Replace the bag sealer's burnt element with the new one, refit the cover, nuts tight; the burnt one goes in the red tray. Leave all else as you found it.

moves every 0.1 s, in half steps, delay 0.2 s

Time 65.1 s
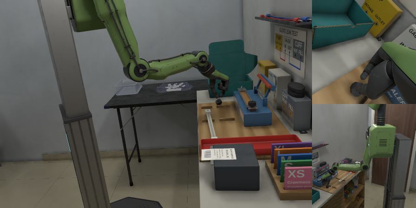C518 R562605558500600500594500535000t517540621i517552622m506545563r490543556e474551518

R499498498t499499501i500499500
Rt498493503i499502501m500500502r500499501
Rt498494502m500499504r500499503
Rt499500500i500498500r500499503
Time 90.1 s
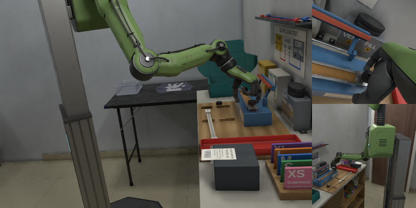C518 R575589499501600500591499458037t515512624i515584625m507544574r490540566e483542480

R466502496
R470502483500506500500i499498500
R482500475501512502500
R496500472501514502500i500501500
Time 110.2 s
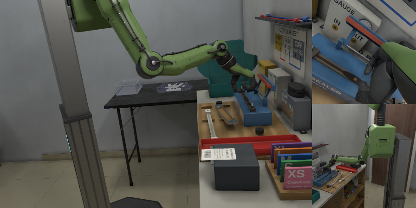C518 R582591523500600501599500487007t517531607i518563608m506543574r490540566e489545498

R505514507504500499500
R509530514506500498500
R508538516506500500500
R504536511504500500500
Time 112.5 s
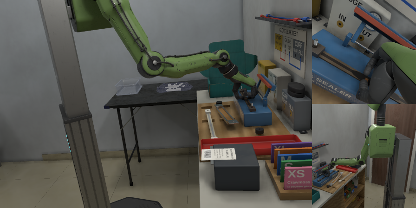C518 R584600525501600505599500487003t518533606i518560608m506543568r490541560e490545501

R502484499498500501500t501509496i502491495m500500497r500501498
R500484500
R500490500m500501498r500501498
hold
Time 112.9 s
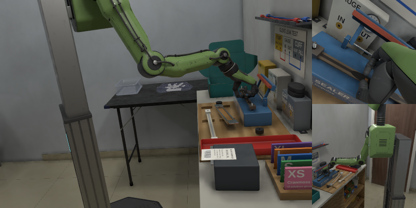C518 R584597525501600505599500487003t518533607i519560608m506543565r490542558e490545501

R500498500
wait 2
R500496500
R500492500
R500488500
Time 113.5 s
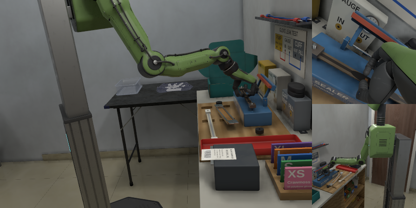C518 R584597525501600504599500487004t518533607i519560608m506544564r490543556e490545501

R500488500
hold
hold
hold
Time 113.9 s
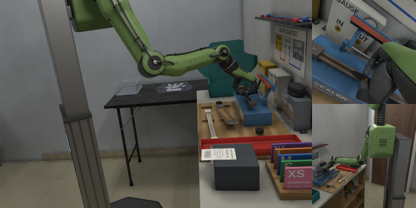C518 R584595525501600504599500487004t518533607i519560608m506544564r490543556e490545500

R499498503
R499496503
R499494503
R501492502
R500492500498500501500
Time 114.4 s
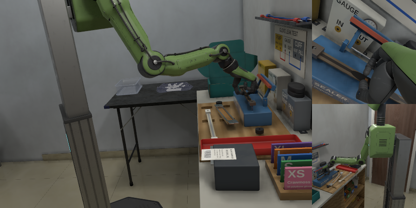C518 R584594525501600504599500487004t518533607i519560608m506544564r490543556e490545500

R500490500
R500488500
R500482500
R500480500
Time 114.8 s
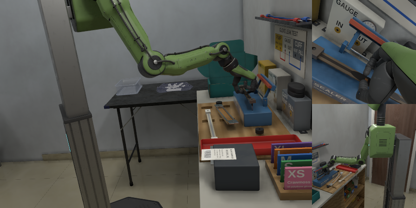C518 R584593525500600504599500487004t518533607i519560608m506544564r490543556e490545500

R500480500498500501500
R500488500
R500494500
hold
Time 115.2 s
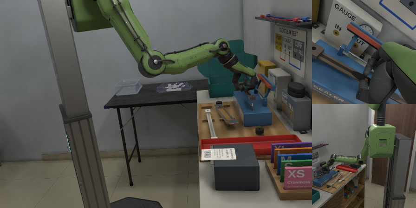C518 R584589525500600503599500487004t518533607i519560608m506544564r490543556e491545500

hold
R489492487500504500500
R476486470500510500500
R462478455502518499500
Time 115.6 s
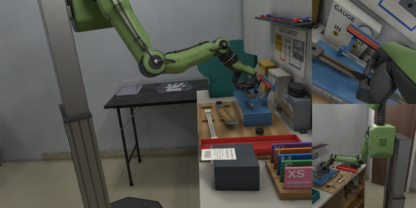C518 R584588524500600502599500486004t518533607i519560608m506544564r490543556e491545499

R453476443502526499500
R450474435503532501500
R454478434503536501500
R458484434503538501500
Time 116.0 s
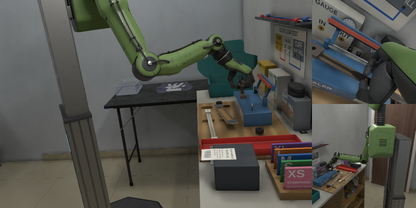C518 R575584514501600504595500469004t518533607i519560608m506544564r490543556e484545488

R465492434503538501500
R469498435501538502500
R474502435500538500500
R476506436500538500500
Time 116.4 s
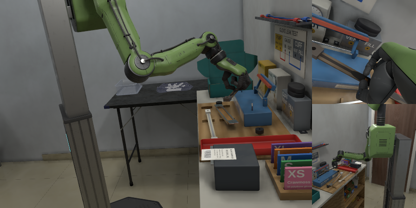C518 R568582500502600505584501445004t518533607i519560608m506544564r490543556e480541477

R479508439500538500500t501510494i501492496m500501499r500501499
R482510441500538500500
R484512440498538501500
R486514439497538499500
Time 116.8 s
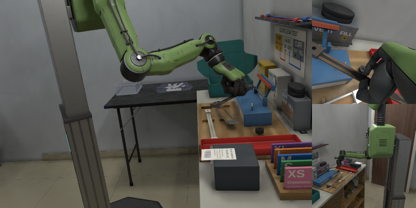C518 R563583488504600505566501425004t518533606i518560608m506545563r490543556e478538470

R488514440497536499500
R488514440497536499500
R490514440495538498500
R492516439495538498500
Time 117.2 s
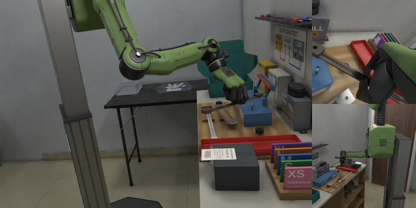C518 R560587474506600502541499409004t518534606i518560609m506545563r490543556e479536467

R496518437495538498500
R501520434495538498500
R506522430495538498500
R511526426495536498500
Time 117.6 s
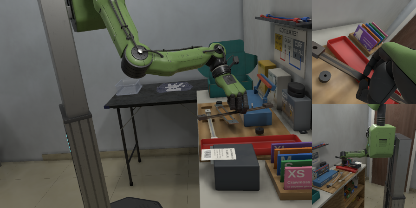C518 R560591462507600497518496402004t518534606i518560609m506545563r490543555e481534466

R515530426496534500500
R513538433499532498500
R511544445502526499500
R504550466506516498500
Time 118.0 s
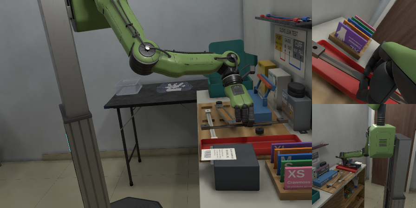C518 R563599446507600494490494401004t518534606i518560609m506545563r490543555e489533469

R501548487506508498500
R497538499506504498500
R498526501504500499500
R499514503
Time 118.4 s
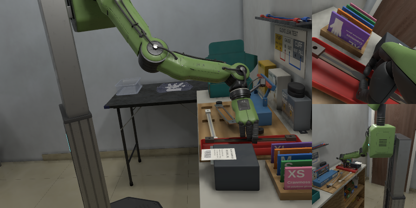C518 R564607443507600497485498401004t518534606i518560609m506545563r490543555e494533473

hold
hold
hold
Rt501504498i501495498
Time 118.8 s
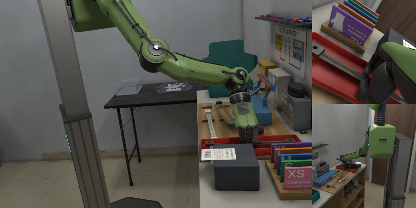C518 R563609443508600498485499401004t518534606i518560609m506545563r490543555e494533474

R500498500t500499500i500499500
R500496500t500498500i500501500
R498494501t500496501i499503500
R498480501496500501500
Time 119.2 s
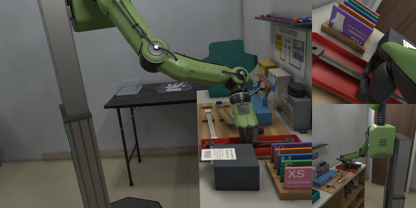C518 R564609444508600498485499401005t518533606i518561609m506545563r490543555e494533474

R497464503494502502500t500497500
R491452521494500500500t500500499i500502499m500499503r500499503
R481454539496500500500i500501499m500498507r500497506
R475464548i500500499m500498507r500497506
